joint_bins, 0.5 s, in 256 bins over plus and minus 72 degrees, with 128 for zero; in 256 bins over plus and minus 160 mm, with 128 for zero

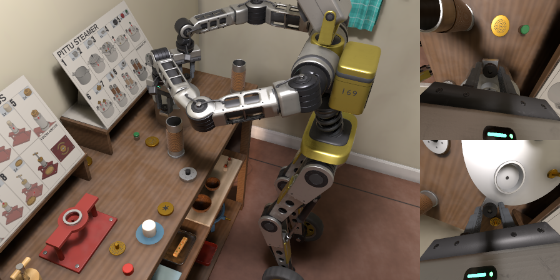R joints 89 6 -95 54 -88 86 -88, 558 -38 120, 0 0 -100, 71 71 0, 37. L joints 74 29 -68 73 -107 99 124, 540 178 119, 0 -1 -100, 99 -11 0, 37. Torso joints 454. Base. Camera -80 1208 1051, 29 -68 -68, -92 -40 1

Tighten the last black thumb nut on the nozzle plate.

128 128 129 128 127 128 30 86 124 127 134 129 123 131 167 48 129 128 128 128
